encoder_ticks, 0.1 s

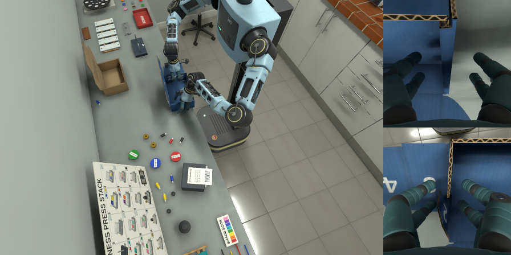R joints 47 37 -75 112 54 -91 -13, 372 -101 904, 0 0 -100, 11 99 0, 37, tips 18 -24 131, 19 29 131, -19 24 131, -19 -27 131. L joints 49 46 -86 123 27 -76 -14, 412 115 909, 43 -5 -90, 12 99 0, 76, tips 18 47 131, 19 -45 131, -19 -45 131, -19 46 131. Torso joints 806. Base. Camera 547 744 1883, -14 -43 -89, -94 34 -2
2581,2471,1190,3327,2663,1017,1900,37,18,-24,131,19,29,131,-19,24,131,-19,-27,131,2610,2576,1065,3449,2360,1178,1885,76,18,47,131,19,-45,131,-19,-45,131,-19,46,131,806,0,0,2048

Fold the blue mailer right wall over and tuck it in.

2580,2472,1191,3328,2662,1018,1903,35,18,-26,131,19,26,130,-19,26,130,-19,-25,130,2611,2575,1066,3448,2367,1176,1882,80,19,47,132,19,-47,131,-19,-47,131,-19,47,131,806,0,0,2048
